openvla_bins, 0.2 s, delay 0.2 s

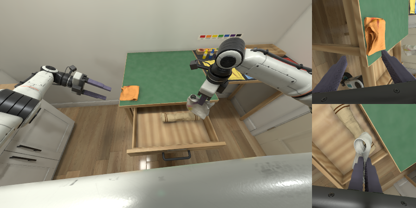R 223 -12 508, 9 48 87, 61 -72 33, 5. L -300 -63 629, 79 30 53, 60 -50 -62, 85. Base. Head -6 54. Camera 1321, 0 -58 -81

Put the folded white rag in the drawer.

134 139 125 127 143 148 13 128 128 128 128 128 128 168 128 128 128 128 128
